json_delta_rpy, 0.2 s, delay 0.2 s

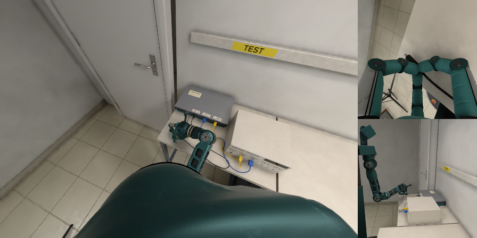R 435 -92 839, 46 37 -81, -63 -51 -59, 2, tips 0 -6 133, 9 5 136, -9 5 136. Base. Head -17 55. Camera 99 -21 1467, 55 -17 -82, -30 -96 0

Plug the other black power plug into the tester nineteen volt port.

{"arm": {"position": {"x": -13.4, "y": -13.9, "z": 14.3}, "rotation": {"roll": -0.1, "pitch": 0.0, "yaw": -2.5}, "grip": 0.00, "thumb": {"thumb_x": 0.0, "thumb_y": 1.1, "thumb_z": 0.0}, "index": {"index_x": -2.1, "index_y": -1.0, "index_z": -1.0}, "middle": {"middle_x": 2.8, "middle_y": -2.5, "middle_z": -0.5}}}
